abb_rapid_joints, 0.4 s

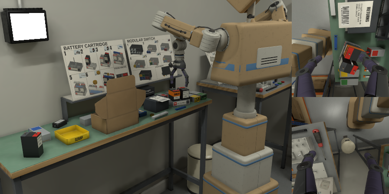R joints -44 136 26 117 -52 16 61, 341 -377 177, 0 0 -100, 0 100 0, 126, tips 0 -74 146, 0 74 147. L joints 112 25 -119 113 -65 11 8, 355 205 161, 0 0 -100, 98 21 0, 99, tips 0 58 146, 0 -58 147. Torso joints 620. Base. Camera -1066 1302 602, 82 -49 -28, -52 -85 -2
T_ROB_R: MoveAbsJ [-43.8,136.1,26.3,117.4,-51.6,15.8,60.9], vmax, fine, tool0;
T_ROB_R: g_MoveTo 126.1;
T_ROB_R: Set_thumb [0.0,-74.4,146.1];
T_ROB_R: Set_index [0.0,73.6,146.7];
T_ROB_L: MoveAbsJ [112.4,24.8,-118.6,113.2,-65.0,11.0,8.2], vmax, fine, tool0;
T_ROB_L: g_MoveTo 99.0;
T_ROB_L: Set_thumb [0.0,57.9,146.4];
T_ROB_L: Set_index [0.0,-57.6,146.7];
Set_torso [619.5];
Set_base [0.0,0.0,0.0];

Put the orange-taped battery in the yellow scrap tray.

T_ROB_R: MoveAbsJ [-43.8,136.1,26.3,117.5,-51.6,15.8,60.9], vmax, fine, tool0;
T_ROB_L: MoveAbsJ [111.9,20.4,-121.3,100.5,-63.3,15.3,-15.2], vmax, fine, tool0;
T_ROB_L: g_MoveTo 99.5;
T_ROB_L: Set_thumb [0.0,58.0,146.4];
T_ROB_L: Set_index [0.0,-58.2,146.5];
Set_base [0.0,-0.1,0.0];
